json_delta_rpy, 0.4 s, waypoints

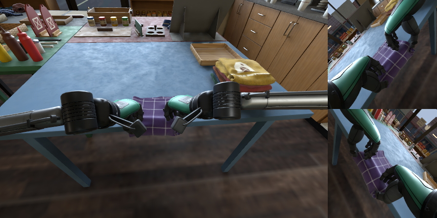R 495 -84 16, 10 5 -99, 86 49 11, 37, tips 15 21 124, 21 73 125, 4 73 125, -13 73 122, -28 75 109. L 492 45 15, 10 -6 -99, -89 44 -12, 23, tips 15 -28 125, 21 -65 126, 3 -66 125, -13 -66 122, -28 -68 109. Base. Head -6 30. Camera 205 -10 377, 70 -9 -71, -10 -99 3

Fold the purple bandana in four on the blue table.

{"right": {"position": {"x": 1.0, "y": 0.2, "z": -0.1}, "thumb": {"thumb_x": 0.3, "thumb_y": -0.2, "thumb_z": -0.3}, "index": {"index_x": 0.0, "index_y": -0.4, "index_z": -0.2}, "middle": {"middle_x": 0.0, "middle_y": -0.1, "middle_z": -0.4}, "ring": {"ring_x": 0.0, "ring_y": 0.2, "ring_z": 0.0}, "little": {"little_x": 0.8, "little_y": -0.6, "little_z": -0.1}}, "left": {"position": {"x": 0.4, "y": 0.4, "z": -0.9}, "grip": 0.24, "thumb": {"thumb_x": -0.1, "thumb_y": -0.2, "thumb_z": 0.0}, "index": {"index_x": 0.0, "index_y": -0.1, "index_z": 0.2}, "middle": {"middle_x": 0.9, "middle_y": -0.1, "middle_z": 0.8}, "ring": {"ring_x": 0.1, "ring_y": 0.9, "ring_z": -0.1}, "little": {"little_x": 0.1, "little_y": 1.2, "little_z": 0.0}}, "base": {"forward": -0.7, "left": 0.0, "turn_left": 0.0}, "head": {"pan": 0.1, "tilt": -0.2}}
